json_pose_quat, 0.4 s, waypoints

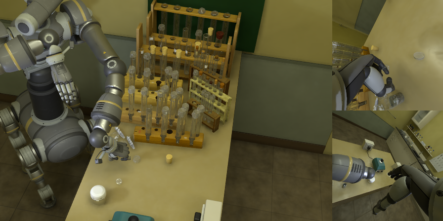R 572 -55 416, 0 0 -100, 100 -7 0, 81, tips 13 -10 103, 18 89 104, 3 90 105, -11 90 102, -24 88 86. L 691 75 57, -35 5 -94, -51 -85 15, 4, tips 14 -26 89, 16 -48 91, 5 -36 57, -8 -34 50, -18 -34 45. Camera 1750 -446 1501, -58 41 -70, 55 83 3
{"right": {"position": [0.572, -0.055, 0.416], "rotation": [0.000, -0.731, -0.683, -0.001], "gripper": 0.081, "thumb": [0.013, -0.010, 0.103], "index": [0.018, 0.089, 0.104], "middle": [0.003, 0.090, 0.105], "ring": [-0.011, 0.090, 0.102], "little": [-0.024, 0.088, 0.086]}, "left": {"position": [0.691, 0.075, 0.057], "rotation": [0.026, 0.945, -0.276, -0.176], "gripper": 0.004, "thumb": [0.014, -0.026, 0.089], "index": [0.016, -0.048, 0.091], "middle": [0.005, -0.036, 0.057], "ring": [-0.008, -0.034, 0.050], "little": [-0.018, -0.034, 0.045]}}

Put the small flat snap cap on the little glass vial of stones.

{"left": {"position": [0.696, 0.077, 0.026], "rotation": [0.039, 0.943, -0.271, -0.188], "gripper": 0.000, "thumb": [0.014, -0.030, 0.090], "index": [0.016, -0.045, 0.091], "middle": [0.005, -0.036, 0.063], "ring": [-0.008, -0.033, 0.056], "little": [-0.018, -0.033, 0.050]}}
